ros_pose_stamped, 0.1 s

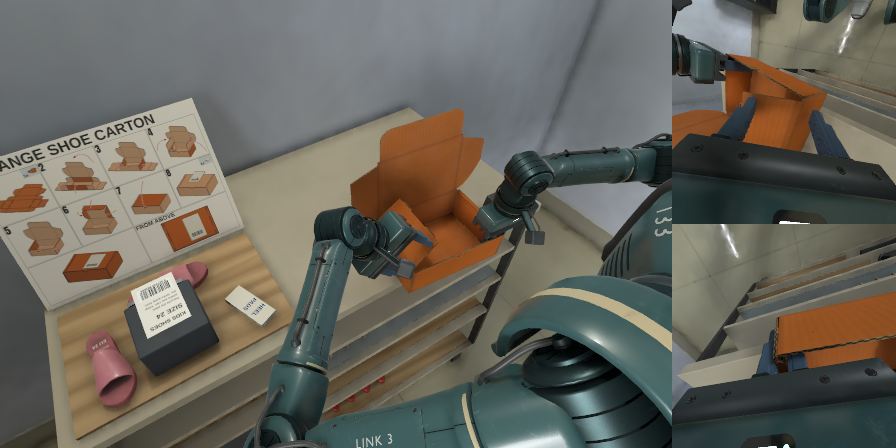R 379 -93 20, 12 0 -99, 8 100 1, 9. L 394 113 97, -4 -68 -73, 6 73 -68, 69. Base. Camera 49 449 696, 60 -32 -73, -51 -86 -4
right_pose: {position: {x: 0.3788, y: -0.0932, z: 0.0196}, orientation: {x: 0.039, y: 0.998, z: 0.002, w: 0.058}}
right_gripper: {position: 0.0089}
left_pose: {position: {x: 0.3940, y: 0.1135, z: 0.0969}, orientation: {x: -0.035, y: -0.930, z: 0.365, w: 0.007}}
left_gripper: {position: 0.0694}
base: {forward: 0.0000, left: 0.0000, turn_left: 0.000}

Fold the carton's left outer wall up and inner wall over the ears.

right_pose: {position: {x: 0.3786, y: -0.0928, z: 0.0186}, orientation: {x: 0.037, y: 0.998, z: 0.000, w: 0.058}}
right_gripper: {position: 0.0000}
left_pose: {position: {x: 0.3930, y: 0.1057, z: 0.0841}, orientation: {x: -0.038, y: -0.956, z: 0.292, w: 0.000}}
left_gripper: {position: 0.0696}
base: {forward: -0.0001, left: 0.0000, turn_left: 0.000}
